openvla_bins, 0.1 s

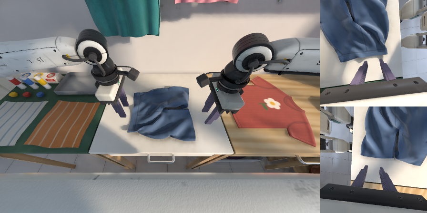R 192 37 437, 0 58 81, 2 -81 58, 45. L -155 13 460, 0 58 81, -2 81 -58, 45. Base. Head 0 54. Camera 1283, 0 -58 -81

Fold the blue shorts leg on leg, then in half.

127 120 135 128 128 128 90 129 123 133 128 128 128 90 128 128 128 128 128
